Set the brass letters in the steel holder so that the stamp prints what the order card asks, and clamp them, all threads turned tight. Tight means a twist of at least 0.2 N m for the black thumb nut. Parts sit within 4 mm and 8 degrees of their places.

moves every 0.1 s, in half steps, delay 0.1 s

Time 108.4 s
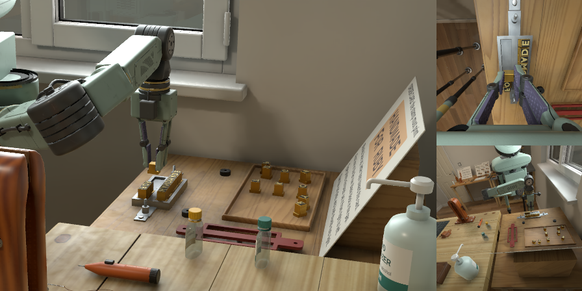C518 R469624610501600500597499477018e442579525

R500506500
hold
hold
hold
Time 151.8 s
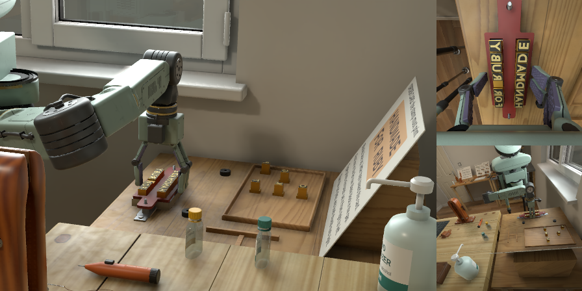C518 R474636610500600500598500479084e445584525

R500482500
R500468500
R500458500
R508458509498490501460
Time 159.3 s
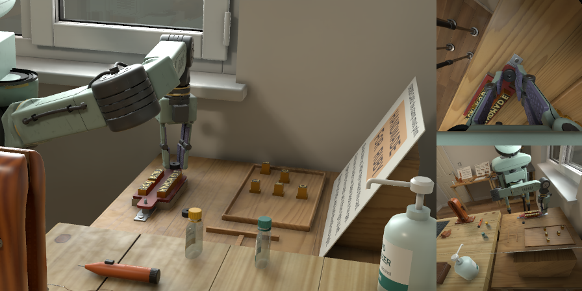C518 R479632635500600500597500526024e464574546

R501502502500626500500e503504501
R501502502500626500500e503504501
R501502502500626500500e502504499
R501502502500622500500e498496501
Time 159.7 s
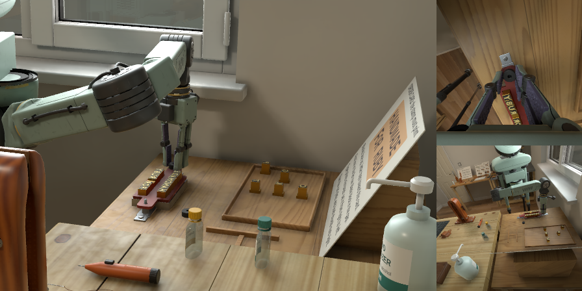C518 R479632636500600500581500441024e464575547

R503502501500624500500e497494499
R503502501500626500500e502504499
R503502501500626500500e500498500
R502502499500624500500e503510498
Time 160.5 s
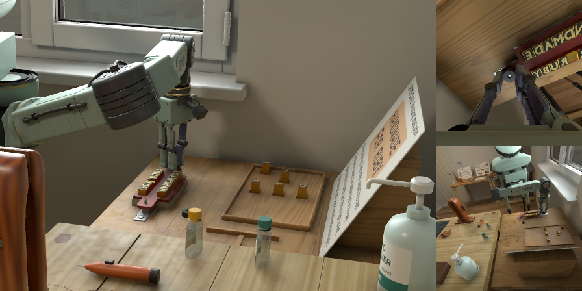C518 R479632636500600500427500432024e464574547

R502502499499530498500
hold
R500500500500492500500
R500500500500450500500
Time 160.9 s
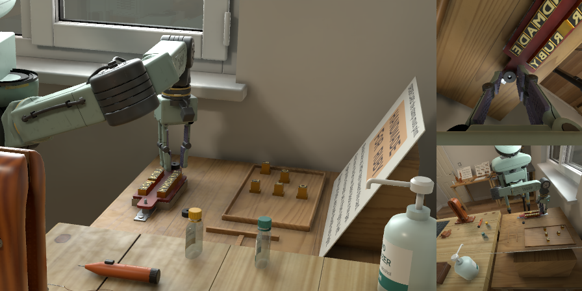C518 R479632636500600500408500460030e463572547

R500500500500404500500
R500500500500380500500e523556499
R498500501500374500500
R498502501500374500500
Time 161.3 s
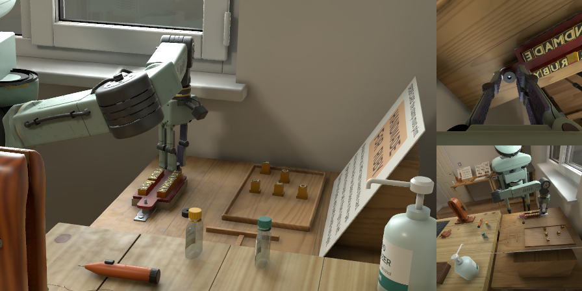C518 R480632636500600500444500417030e466579547

R500502500500376500500e507518503
R500500500500374500500
R500498500500374500500e498494501
R498500501500374500500
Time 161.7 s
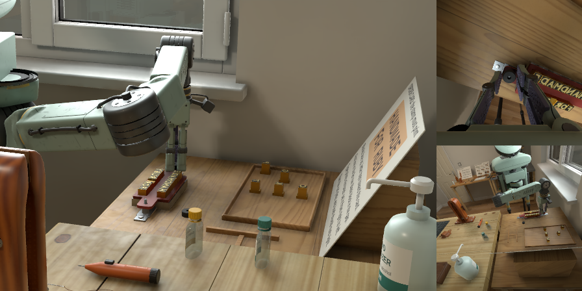C518 R479632636500600500529500404030e468586547

R499500498499374498500e500500500
R499502498500374500500e500502500
R502500499500376500500e497492499
R500500500500374500500e500502500
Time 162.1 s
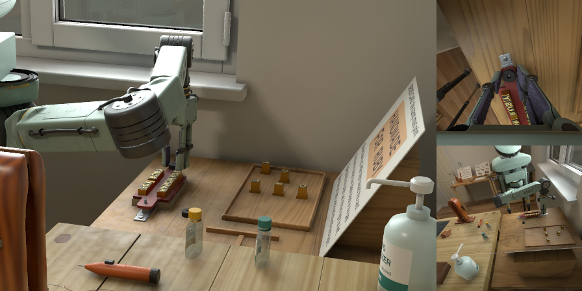C518 R479632635500600500593500463030e468586547

R500500500500374500500e500500500
R500500500500376500500e500502500
R500500500500374500500e497492499
R500500500500374500500e500500500
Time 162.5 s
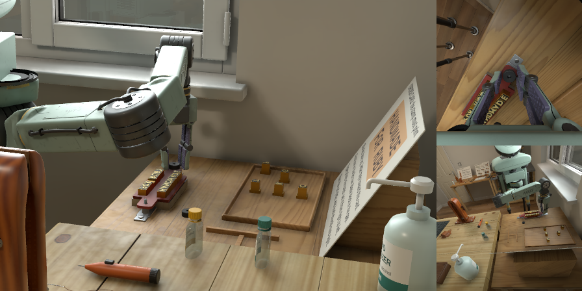C518 R479632636500600500588500548030e468586547

R500500500500374500500e500498500
R500500500500376500500e501502502
R500500500500376500500e498496501
R500500500500372500500e501502502
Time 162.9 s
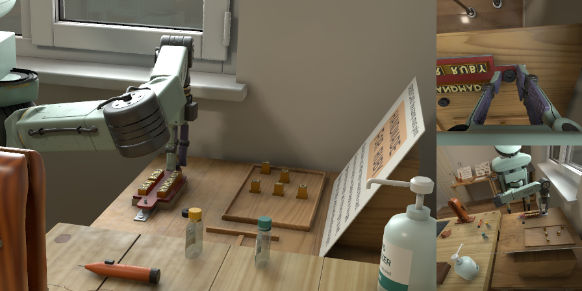C518 R479632636500600500517500598030e468586547

R502500499500384500491
R500500500500426500500
R500502500500470500500
R500500500
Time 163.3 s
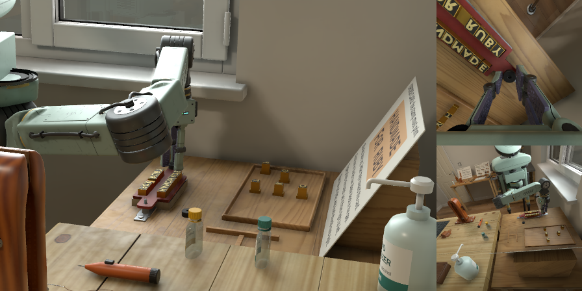C518 R479632635500600500444499583025e469588547

R500500500499508498500
R500500500500550500496
R500500500500596500500
R500500500500620500500
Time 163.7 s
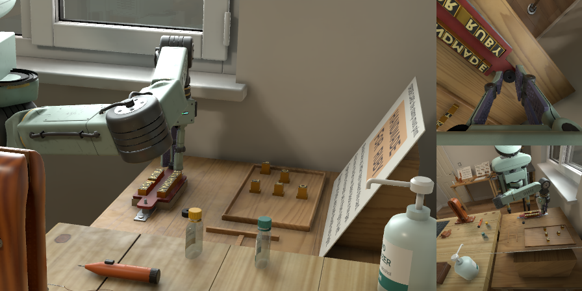C518 R479632635500600500453500588024e469587547

R500500500500626500500e477442498
R500500500500626500500
R500500500500626500500e486464500
R500500500500626500500e494484502
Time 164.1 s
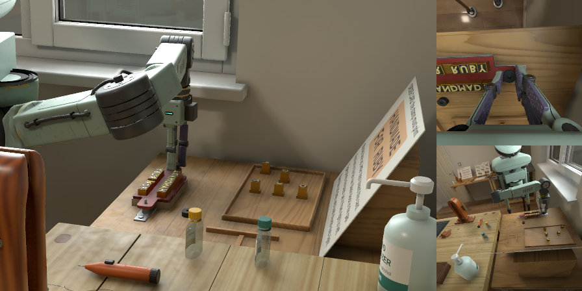C518 R479632636500600500537500593024e465576546

R500500500500624500500e501502502
R500500500500626500500e499498503
R502500499500626500500e503504501
R500500500500626500500e498494501
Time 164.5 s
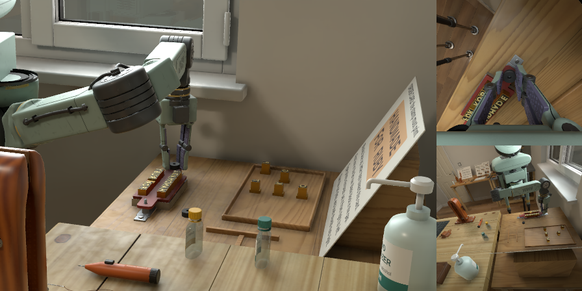C518 R479633636500600500596500529024e464575546

R500500500500624500500e500500500
R500500500500626500500e500500500
R502500499500624500500e500500500
R502500499500628500500e502504499
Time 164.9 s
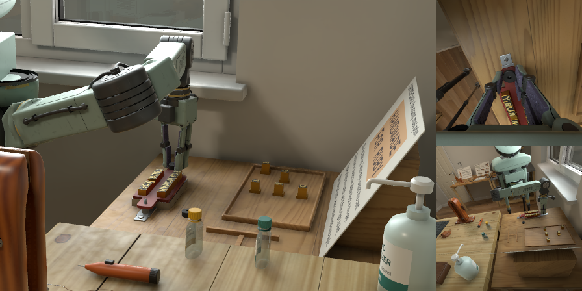C518 R479633636500600500583500444024e464575547

R502500499500626500500e500500500
R500500500500626500500e502504499
R500500500500624500500e496490500
R500500500500624500500e499500498
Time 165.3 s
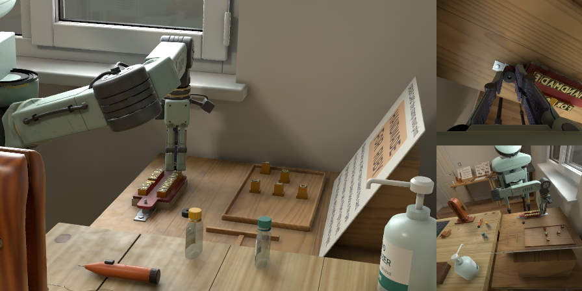C518 R479633636500600500507500400024e464575547

R500500500500626500500e499500498
R500500500500626500500e501502497
R500500500500616500500e494486499
R500500500500574500500
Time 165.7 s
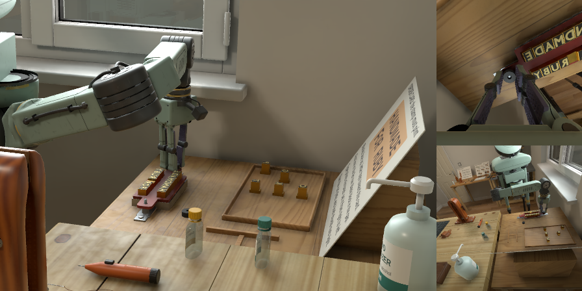C518 R479633636500600500427500432024e464574547

R500500500500532500500
hold
hold
R500500500500498500510
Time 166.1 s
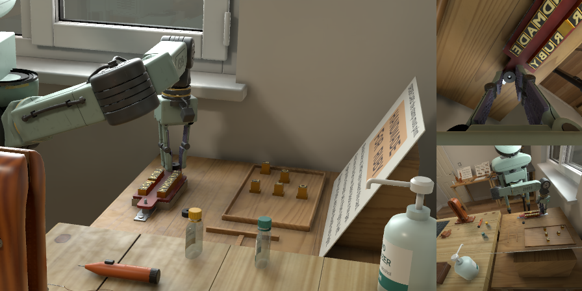C518 R479633636500600500408500460024e463572547

R500500500500498500506
hold
hold
R500500500500492500500
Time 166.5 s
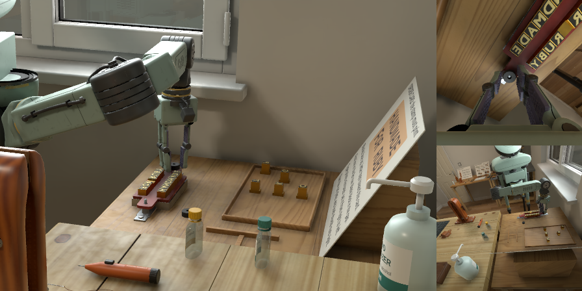C518 R479633636500600500409500459030e463572547

R500500500500452500500
R500500500500406500500
R500500500500380500500e522556498
R498500501500376500500
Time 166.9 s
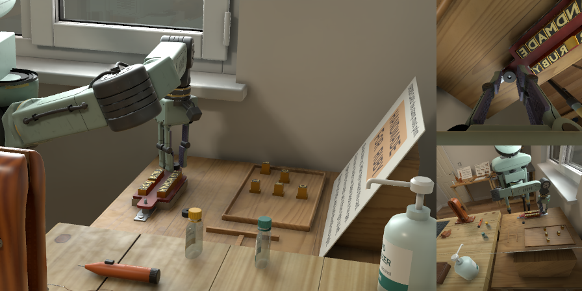C518 R479633636500600500426500432030e465576547

R498500501500378500500
R500500500500376500500e511530502
R500500500500378500500e504510502
R500500500500376500500e504510502
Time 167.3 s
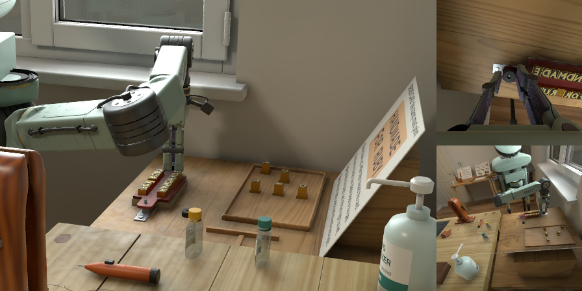C518 R479632636500600500506500400030e468585547

R500500500500376500500e501502502
R500500500500378500500e500500500
R500500500500376500500e498494501
R500500500500376500500e500500500
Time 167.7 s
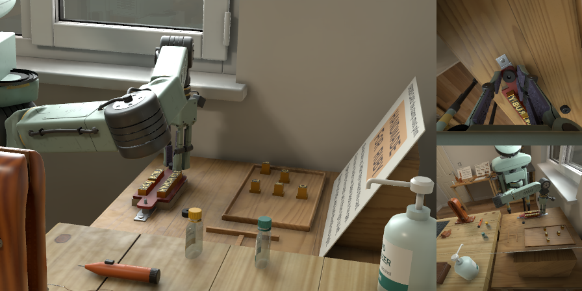C518 R479632636500600500581500441030e468586547

R500500500500378500500e498494501
R500500500500378500500e500500500
R500500500500376500500e497494499
R500500500500378500500
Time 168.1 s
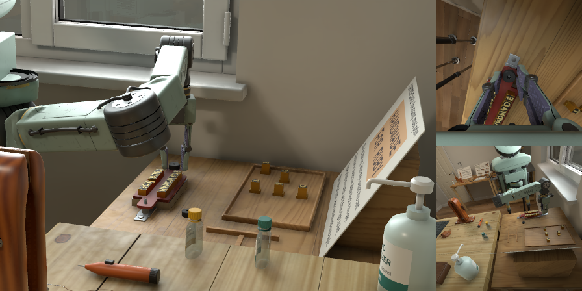C518 R479632636500600500597500525030e468586547

R499500498500378500500e499500498
R500500500500376500500e503506501
R502500499500376500500e497492499
R500500500500384500491
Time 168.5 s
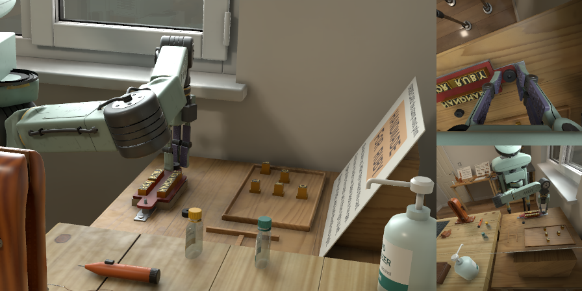C518 R479632635500600500542500591030e468586547

R500500500500426500500e503508501
R500500500500470500500
hold
R502500499499508498500
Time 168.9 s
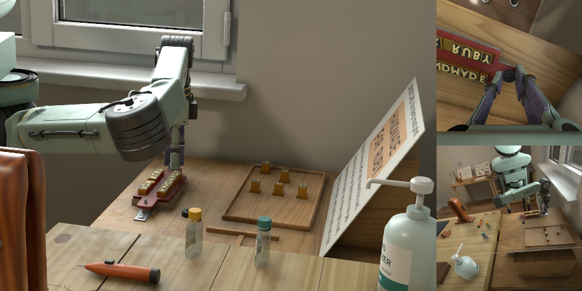C518 R479632636500600500488500599024e469587547

R500500500500552500496
R500500500500596500500
R500500500500620500500
R500500500500624500500
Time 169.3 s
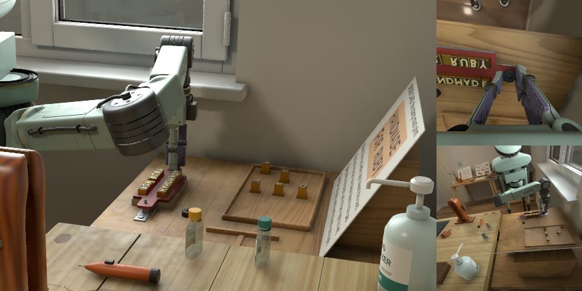C518 R479632636500600500522500598024e467584547

R500500500500626500500
R500500500500626500500e489474502
R500500500500626500500e494484502
R500500500500624500500e500500500
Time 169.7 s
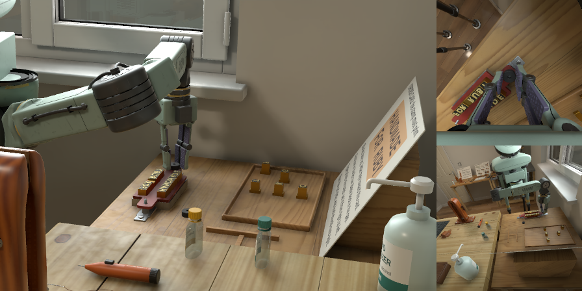C518 R479632636500600500590500544024e464575546

R500500500500626500500e501502502
R500500500500624500500e501500502
R500500500500624500500e503504501
R500500500500624500500e500498500
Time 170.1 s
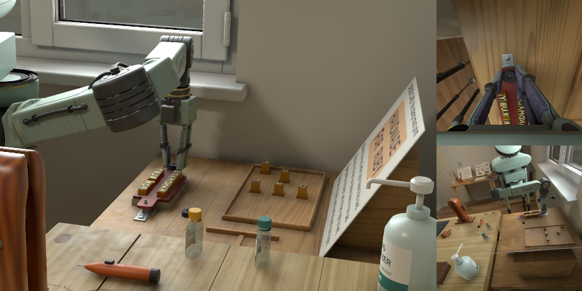C518 R479633636500600500591500458024e464574547

R500500500500626500500e503506501
R500500500500626500500e497494499
R500500500500624500500e500500500
R500500500500624500500e499498498
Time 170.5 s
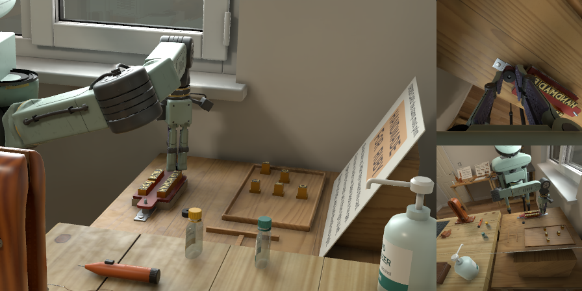C518 R479633636500600500524500403024e464575547

R500500500500626500500e501500502
R500500500500628500500e502504499
R500500500500626500500e499500498
R500500500502616499510
